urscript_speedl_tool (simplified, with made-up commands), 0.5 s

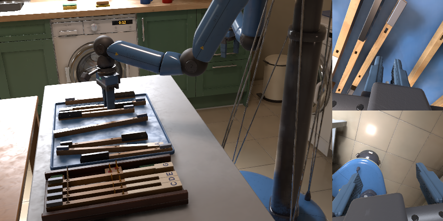R 319 602 1985, 0 100 0, 71 0 70, 94. L -226 597 1344, 0 100 0, 52 0 -85, 18. Base. Camera 658, -1 42 91, 100 2 0

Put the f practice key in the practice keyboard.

right: speedl(in_tool([0.000, 0.000, 0.000, 0.00, 0.00, 0.00]), a=5)
right: rq_move(0)
left: speedl(in_tool([0.066, -0.141, 0.005, 0.00, 0.00, 0.61]), a=5)
left: rq_move(205)
set_base([0.000, 0.000, 0.000])
